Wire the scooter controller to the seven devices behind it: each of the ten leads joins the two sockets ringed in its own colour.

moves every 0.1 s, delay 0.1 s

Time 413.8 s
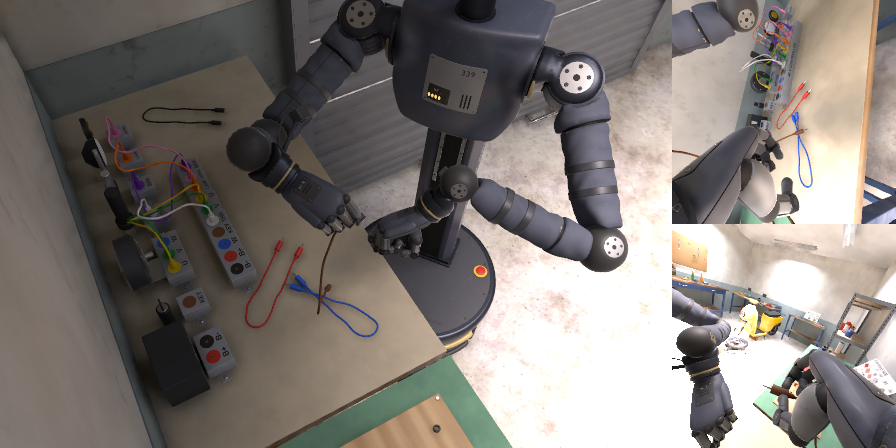C556 R506719401549587503566465433002t517534606i519556608m507546562r490544556l478542551e461741469 L524772414492590457598500483016t517475606i517432608m506456574r490460566l479461560e621750405

L444512508499505500500
L446520505499505500500
L453528499499504501500
L471535492e484508509
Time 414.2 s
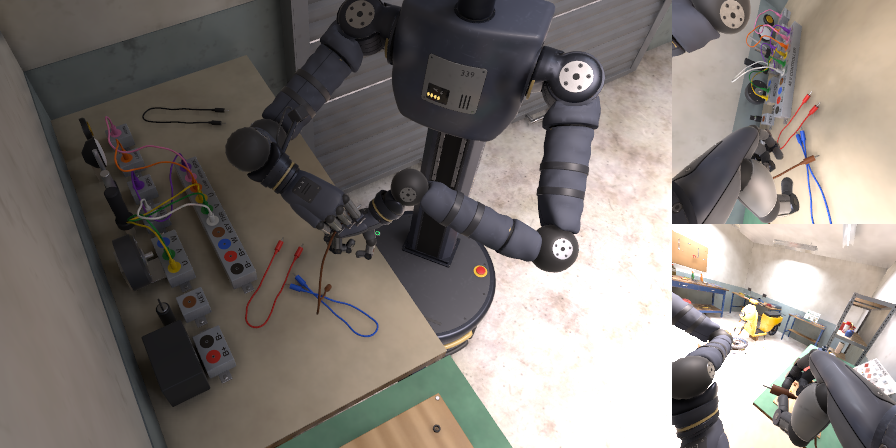C556 R506719401549587503566465433002t517534606i519556608m507546562r490544556l478542551e461741469 L503778417490589456597499477016t517475606i517432608m506456574r490460566l479461560e604752408

L489538487e500509506
L497533486
R501499500 L499527489
L499521492
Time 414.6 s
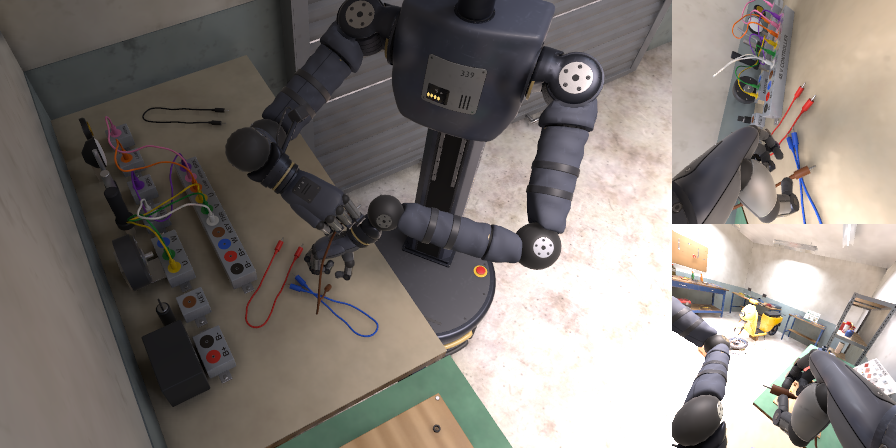C556 R506719400549587503566465433002t517534606i519556608m507546562r490544556l478542551e461741469 L494794412489589456597500475016t517475606i517432608m506456574r490460566l479461560e601756411

L499516493
L499511495
L500507497
hold
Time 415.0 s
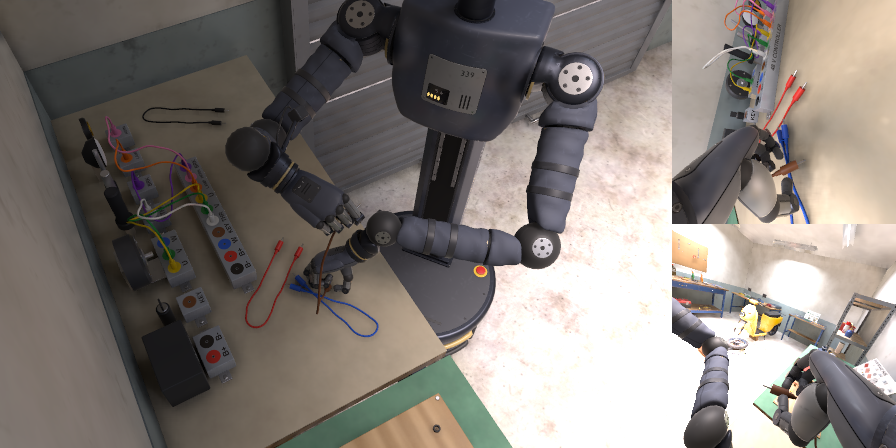C556 R506718401549587503566465433002t517534606i519556608m507546562r490544556l478542551e461741469 L494801409489589456597500475016t517475606i517432608m506456574r490460566l479461560e601757412

hold
hold
hold
L500500500t500495500i500505500
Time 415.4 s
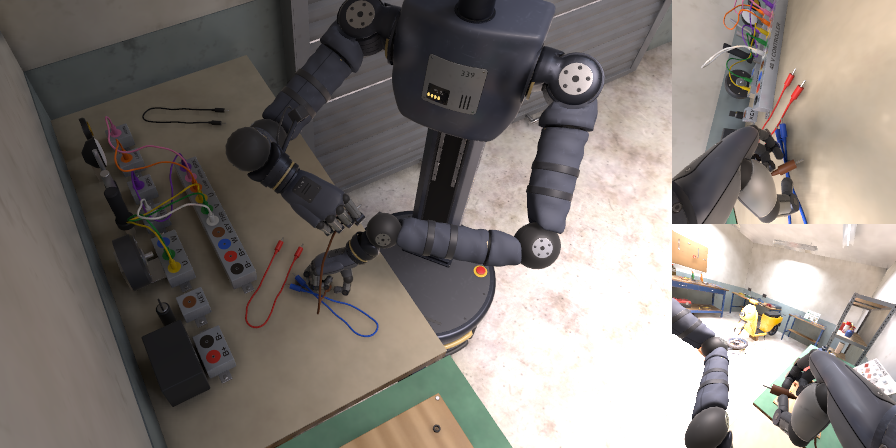C556 R506718401549587503566465433002t517534606i519556608m507546562r490544556l478542551e461741469 L494801409489589456597500475016t517475606i517432608m506456574r490460566l479461560e601757412

hold
Li500505500
Li501505500
Lt501498500i501505500
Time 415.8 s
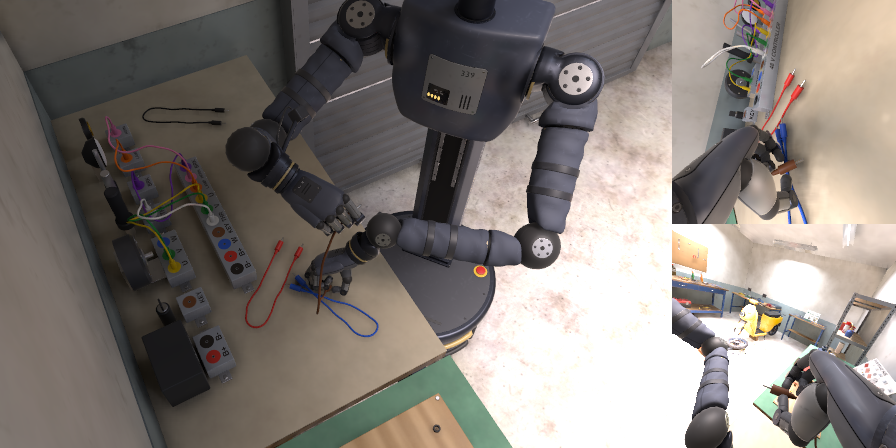C556 R506718401549587503566465433002t517534606i519556608m507546562r490544556l478542551e461741469 L494801409489589456597500475009t517471607i518436608m506456574r490460566l479461560e601757412

Li501505500
Lt500497500i500505500
Lt499496500i500505500
Lt500496500i500503500
